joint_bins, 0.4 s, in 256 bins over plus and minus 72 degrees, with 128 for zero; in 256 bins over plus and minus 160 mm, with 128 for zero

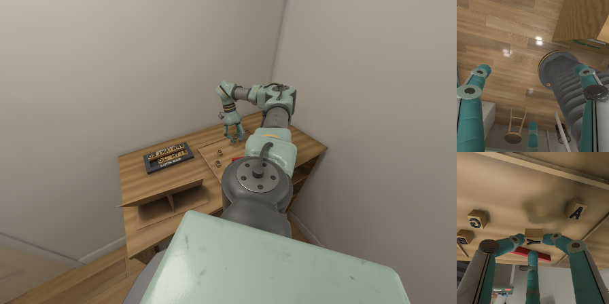R joints 90 99 -100 73 -130 124 -99, 174 -697 919, -30 16 -94, -84 -50 19, 29, tips 0 -23 147, 21 14 147, -17 10 146. L joints 104 39 -83 115 -116 124 -55, 423 160 1089, 0 0 -100, 0 -100 0, 142, tips 0 82 147, 71 -41 147, -71 -41 147. Torso joints 371. Base. Head -74 43. Camera 47 -82 1411, 20 -70 -68, -96 -27 0

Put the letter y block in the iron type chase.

148 121 113 142 145 112 204 26 128 128 128 128 128 128 128 128 128 128 128 128 128 128 128 128 255 128 128 128 128 128 128 128 128 128 129 128 128 128 128 128
